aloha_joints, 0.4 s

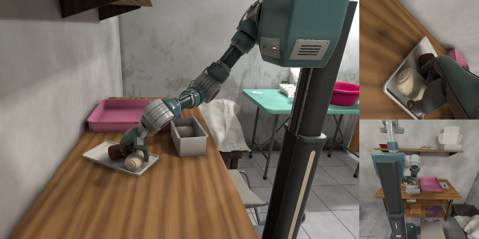R joints 35 -1 -59 69 -11 -96 70, 541 31 41, -12 -26 -96, 91 -42 0, 42, tips 15 7 124, 15 86 125, 6 43 74, -10 41 66, -21 40 59. Torso joints 819. Base. Camera 474 762 476, -11 -92 -37, -99 10 3
[0.616, -0.024, -1.028, 1.209, -0.192, -1.681, 1.230, 0.44, 0.015, 0.007, 0.124, 0.015, 0.086, 0.125, 0.006, 0.043, 0.074, -0.010, 0.041, 0.066, -0.021, 0.040, 0.059, 0.819, 0.000, 0.000, 0.000]

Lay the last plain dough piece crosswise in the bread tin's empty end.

[0.616, -0.023, -1.027, 1.211, -0.191, -1.683, 1.230, 0.37, 0.015, 0.014, 0.124, 0.015, 0.081, 0.125, 0.006, 0.044, 0.074, -0.010, 0.041, 0.065, -0.021, 0.040, 0.059, 0.819, 0.000, 0.000, 0.000]
